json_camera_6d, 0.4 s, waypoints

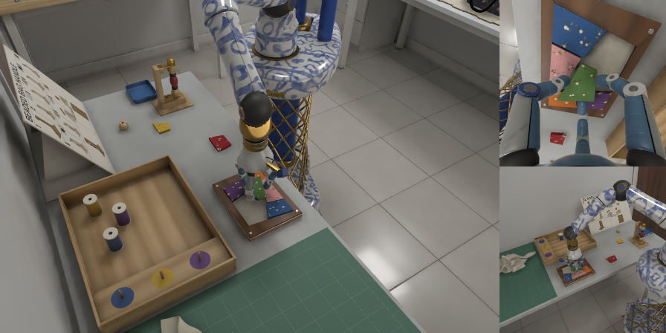R 14 54 1027, 0 71 70, -97 18 -18, 46, tips 0 -30 147, 27 16 147, -28 16 146. Base. Camera 808, 0 -71 -70
{"arm": {"position": [0.014, 0.054, 1.027], "rotation": [0.257, 0.676, -0.691, -0.966, 0.181, -0.182], "gripper": 0.046, "thumb": [0.000, -0.030, 0.147], "index": [0.027, 0.016, 0.147], "middle": [-0.028, 0.016, 0.146]}, "base": [0.000, 0.000, 0.000]}

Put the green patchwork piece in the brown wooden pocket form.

{"arm": {"position": [0.013, 0.064, 1.037], "rotation": [0.257, 0.675, -0.692, -0.966, 0.181, -0.183], "gripper": 0.031, "thumb": [0.000, -0.027, 0.146], "index": [0.023, 0.013, 0.146], "middle": [-0.024, 0.013, 0.145]}, "base": [0.000, 0.000, 0.000]}
